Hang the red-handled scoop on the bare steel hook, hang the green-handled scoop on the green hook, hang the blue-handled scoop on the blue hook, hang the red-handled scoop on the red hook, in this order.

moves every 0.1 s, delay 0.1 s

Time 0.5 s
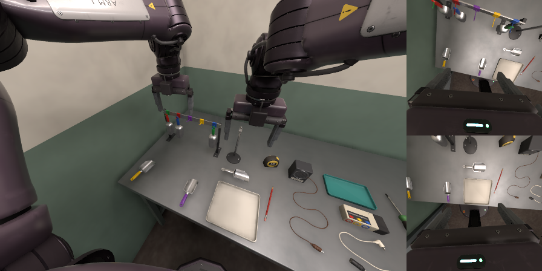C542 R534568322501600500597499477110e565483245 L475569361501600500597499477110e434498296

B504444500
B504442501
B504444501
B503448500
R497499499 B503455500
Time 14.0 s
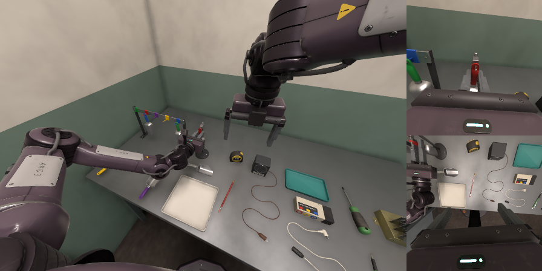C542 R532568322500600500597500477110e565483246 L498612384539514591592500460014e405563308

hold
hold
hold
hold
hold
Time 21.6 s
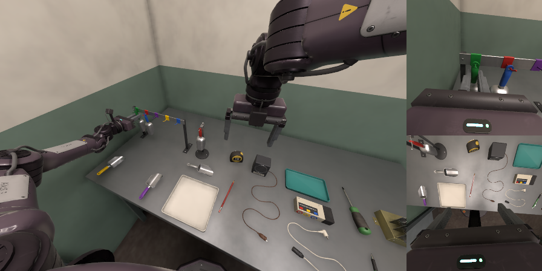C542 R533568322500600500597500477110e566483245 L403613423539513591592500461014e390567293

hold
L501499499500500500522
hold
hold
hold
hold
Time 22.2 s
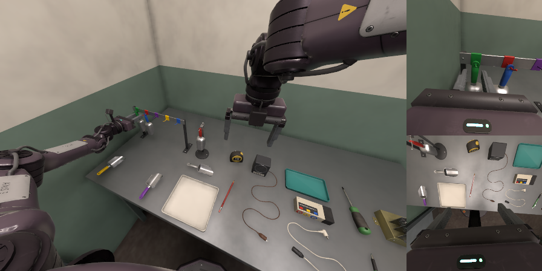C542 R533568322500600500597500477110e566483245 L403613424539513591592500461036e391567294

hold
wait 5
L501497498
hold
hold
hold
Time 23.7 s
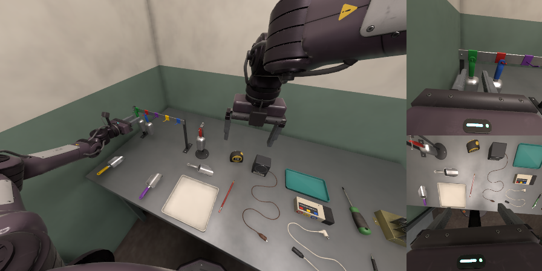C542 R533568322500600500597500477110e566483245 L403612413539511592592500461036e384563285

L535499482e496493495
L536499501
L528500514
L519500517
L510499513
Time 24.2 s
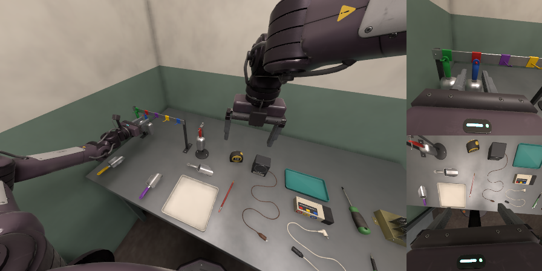C542 R533569322500600500597500477110e565483246 L418613414539511591592501461036e384562286

hold
L501497499
hold
hold
hold
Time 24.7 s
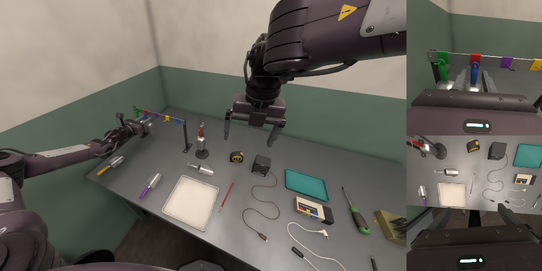C542 R533568322500600500597500477110e566483246 L419613416539511591592500461036e386563289

hold
L501499499
L501499499
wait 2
L501499499500500499464
hold
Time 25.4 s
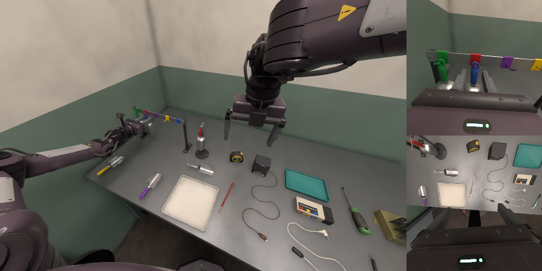C542 R533569322500600500597500477110e566483246 L419613416539511591592500461036e386563289

hold
hold
hold
hold
hold
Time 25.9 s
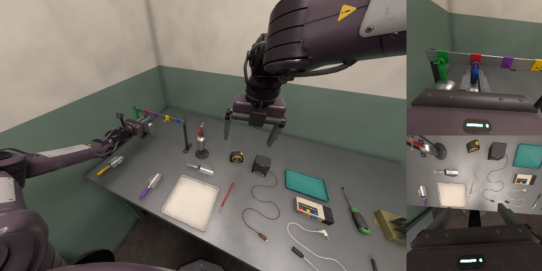C542 R533569322500600500597500477110e566483245 L419613417539510591592500461014e387564289

hold
L500498497498500502500
L499498495494500503500
L498498492489500504500
L497498489486500506500
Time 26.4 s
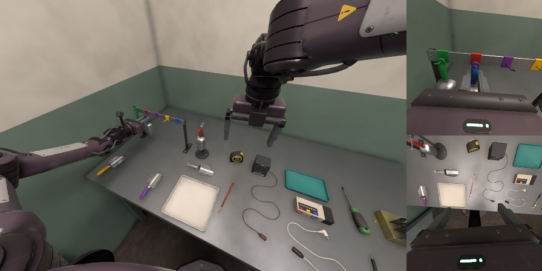C542 R533569322500600500597500477110e566483245 L419613415539518591592500461014e385562288

L495496486487500506500
L495493484491500504500
L498491482495500502500
L503490480
L510490480
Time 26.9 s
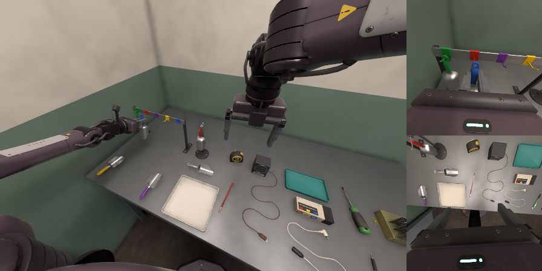C542 R533569322500600500597500477110e566483246 L417611407536536586592500461014e380556279

L518493482
L527497483
L535498483
L542498482
L545498480
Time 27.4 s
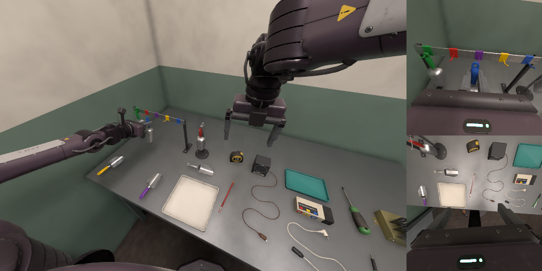C542 R533569322500600500597500477110e566483246 L431608398536536586592500461014e377556273

L545499480
L544499480
L539499482
L533500486
L528500490e506499515
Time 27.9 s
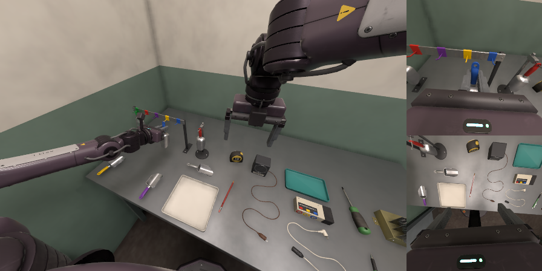C542 R533569322500600500597500477110e565483246 L453609388536536586592500461014e378556276

L524500494e506497515
L519502497
L513504501
L508502503
hold
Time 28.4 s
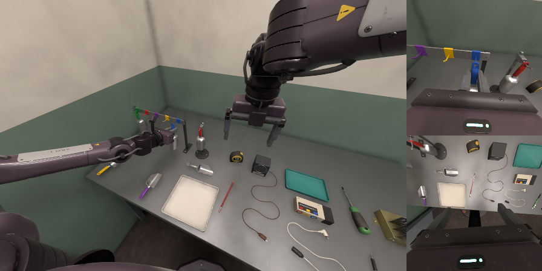C542 R533568322500600500597500477110e565483246 L464610387537536586592500461014e381556283

hold
hold
hold
L502501502
L503503505
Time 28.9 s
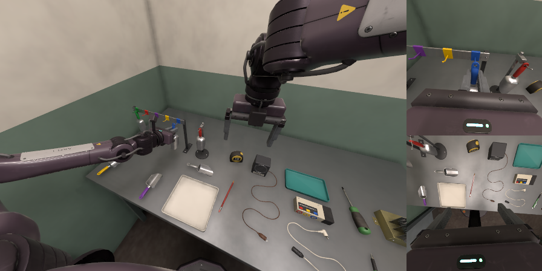C542 R533568322500600500597500477110e565483246 L464610388537536586592500461014e382556284

L503504505
L503503505
L504503506503500499500
L505502508506500498500
L506501509510500496500
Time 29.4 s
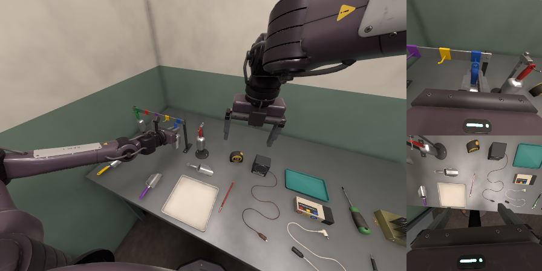C542 R533568322500600500597500477110e565483246 L466613392537533587592500461014e384557287

L505499510513500495500
L504499508512500495500
L503499504508500497500
L502499501505500498500
hold
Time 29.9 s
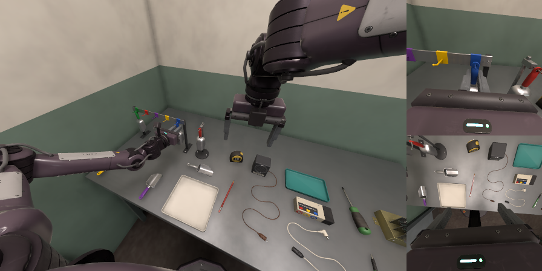C542 R533569322500600500597500477110e565483245 L468613396539514591592500461014e389563293

hold
hold
L501499498500500500522
hold
hold
hold
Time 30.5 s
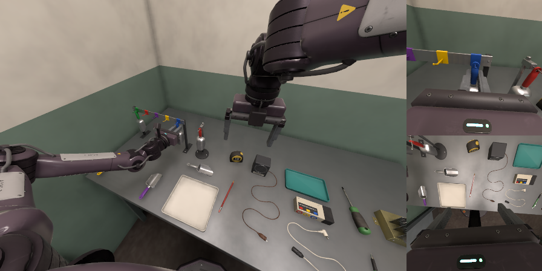C542 R533568322500600500597500477110e565483246 L468613396539513591592500461022e390563294

hold
L500498499
hold
hold
hold
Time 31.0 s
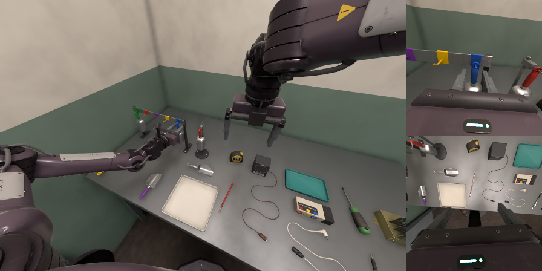C542 R533568322500600500597500477110e565483246 L468613396539513591592500461036e389563294

hold
hold
hold
L499499491
L498499483501501500500
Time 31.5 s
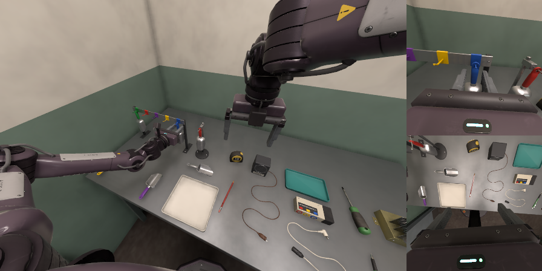C542 R533568322500600500597500477110e565483246 L468613396539513591592500461036e389563293

L502499473
L512499466502500500500
L527499468e506504507
L540499474e515507518
L546498482e522510524
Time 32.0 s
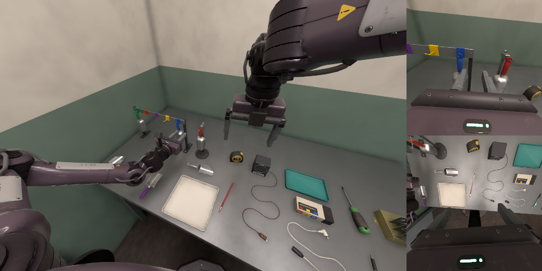C542 R533568322500600500597500477110e566483246 L475613382539511591592500460036e388564292

L546500488e526513525
L540499500e527512523
L532499511e525508520
L521499514500501499500e518504514
L510499512e510500508
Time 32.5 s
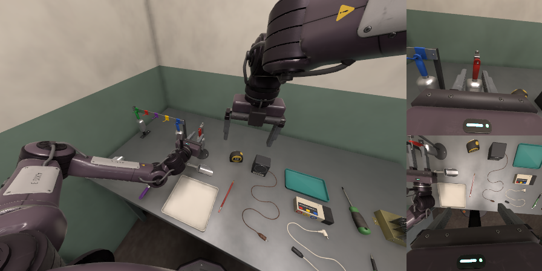C542 R532569322500600500597500477110e565483246 L496613381539510591592500460036e401570303

L504499505e505500504
L502499500
hold
hold
L500498499500500500464
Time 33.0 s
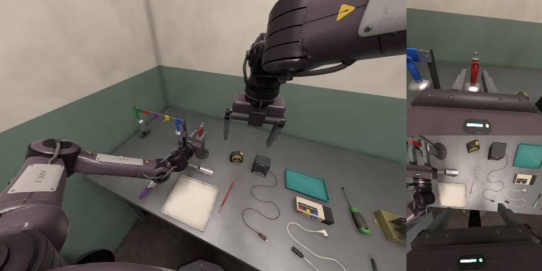C542 R532568322500600500597500477110e565483246 L498613384540510591592500460036e403570305

hold
hold
L501499498
hold
hold
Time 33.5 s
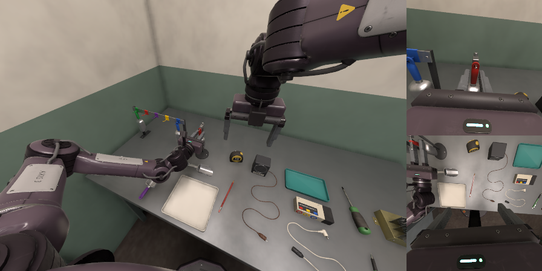C542 R532568322500600500597500477110e565483246 L497613384540510591592500460015e403570305

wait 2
L501500498500500501500
L500499496496500502500
L499500493491500504500
L496500490488500506500
L495499486486500507500
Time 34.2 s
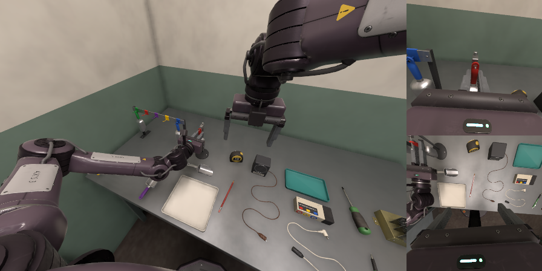C542 R532568322500600500597500477110e565483246 L497613383540518590592500460014e400567304

L494495484489500505500
L492491484493500503500
L487490486
L481490490
L475493498
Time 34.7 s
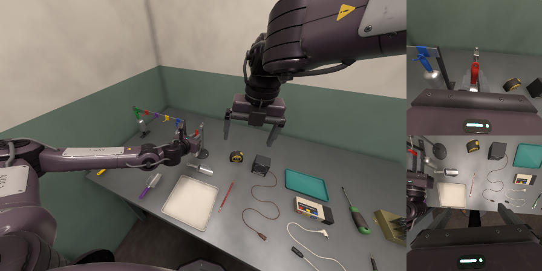C542 R532568322500600500597500477110e565483246 L491610375537536586592500460014e390561295

L470496506
L464498513
L457499517
L453499519
L451498520500499500500
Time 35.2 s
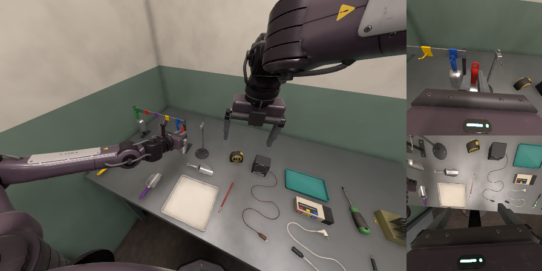C542 R533568322500600500597500477110e565483246 L474608380538536586592500460014e382559284

L451499520
L451499520
L451498520
L451499520
L451499520
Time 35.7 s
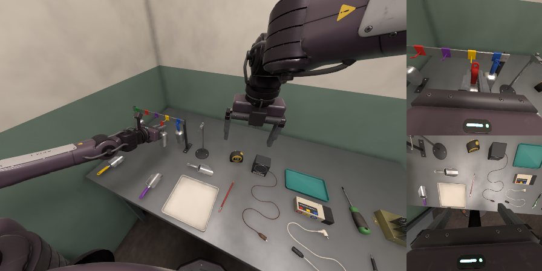C542 R533568322500600500597500477110e565483246 L446608391537536586592500460014e378557274

L453499519
L460498516
L467498514
L474500513
L480501513e504500512
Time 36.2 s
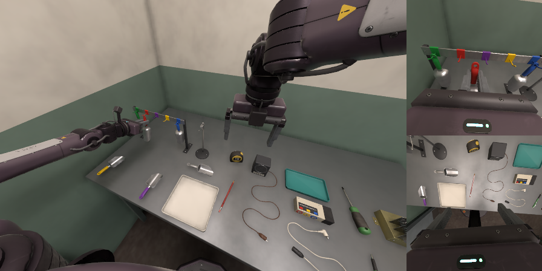C542 R533568322500600500597500477110e566483246 L421608403537536586592500460014e378557274

L488502512e504500513
L496502510e505500513
L500501505
hold
hold
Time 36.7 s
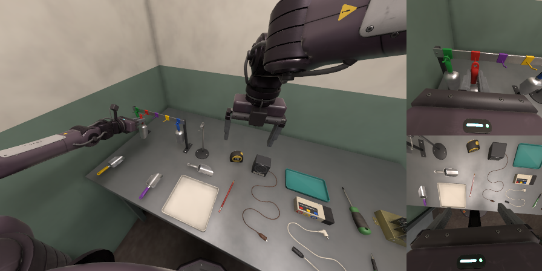C542 R533568322500600500597500477110e566483245 L416610408537536586592500460014e379556278

hold
hold
L501499499
L501500500
L502501501
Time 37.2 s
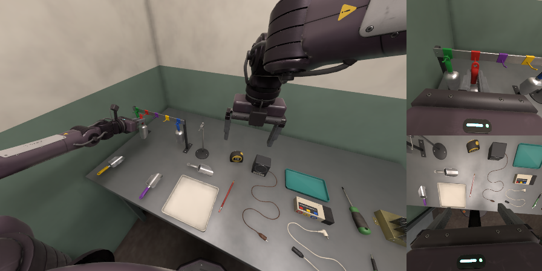C542 R533568322500600500597500477110e566483246 L416610408537536586592500461014e379556278

L503502503
L503502504
L504502506502500500500
L504502507504500499500
L505502508507500497500
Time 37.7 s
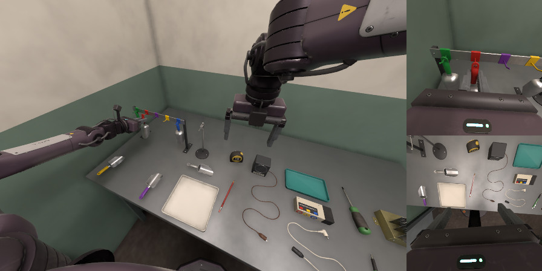C542 R533568322500600500597500477110e566483246 L417612411537534586592500461014e381557281

L506500510512499495500
L505499509513499495500
L504499506510500496500
L503498502507500497500
hold
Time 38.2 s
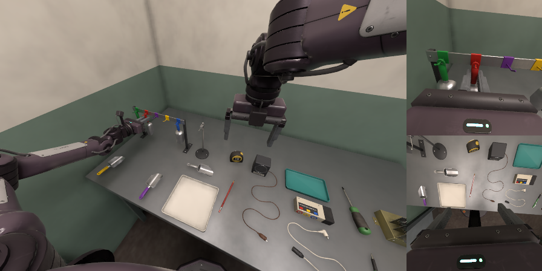C542 R533568322500600500597500477110e566483245 L419613416539513591592500461014e385563288

hold
hold
L501499499
L501499499500501500522
hold
L501499499500500500500
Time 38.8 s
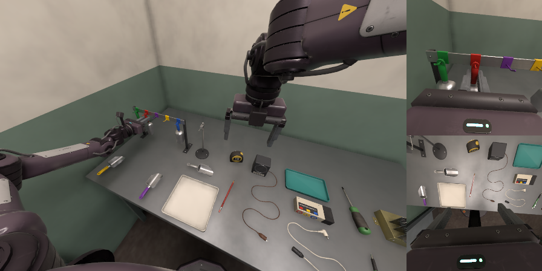C542 R533568322500600500597500477110e566483246 L419613416539513591592500461014e386563288

hold
hold
hold
hold
L500498498
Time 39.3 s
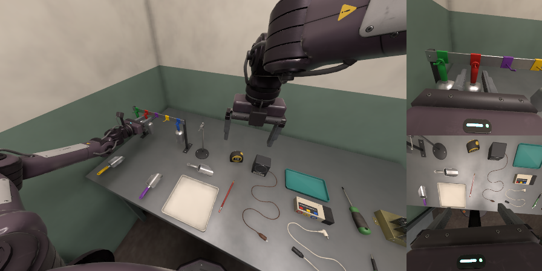C542 R533568322500600500597500477110e566483245 L419613416539513591592500461036e386564288

L499498495
L498497491
L494497483
L489496473
L486495464
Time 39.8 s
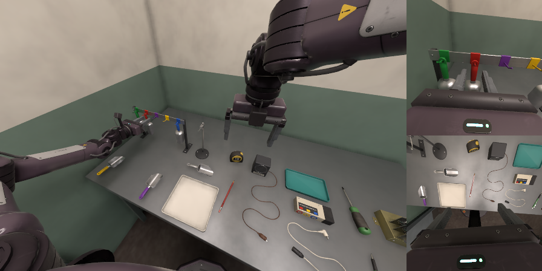C542 R533568322500600500597500477110e565483245 L418612413539513591592500461036e383562285

L484494459
L484494461
L487495467
L491497475
L495498484
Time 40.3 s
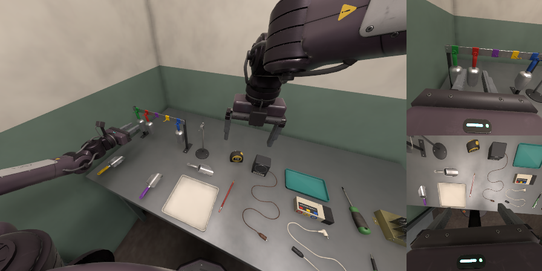C542 R533568322500600500597500477110e566483246 L410610393539513591592500461036e376556268

L497498492
L500498496
hold
hold
hold
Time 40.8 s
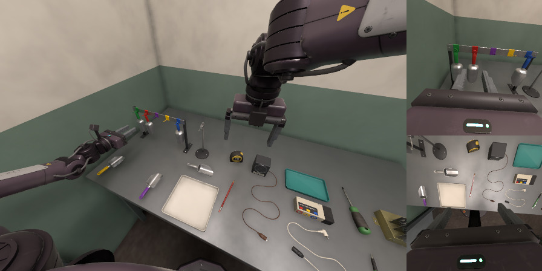C542 R533568323500600500597500477110e566483246 L408610389539513591592500461036e375555264

hold
hold
hold
hold
hold
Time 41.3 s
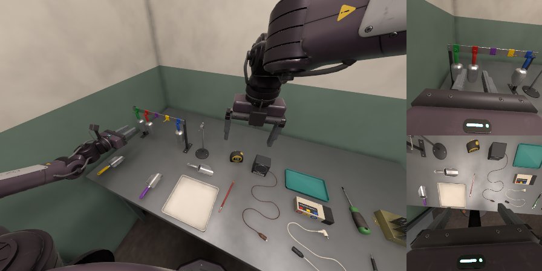C542 R533568322500600500597500477110e566483246 L408610389539513591592500461036e375555264

hold
hold
hold
hold
hold
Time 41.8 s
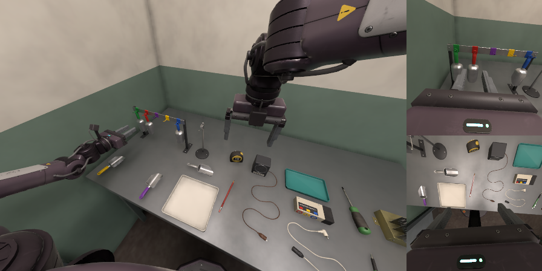C542 R533568322500600500597500477110e566483246 L408610389539513591592500461036e375555264

done
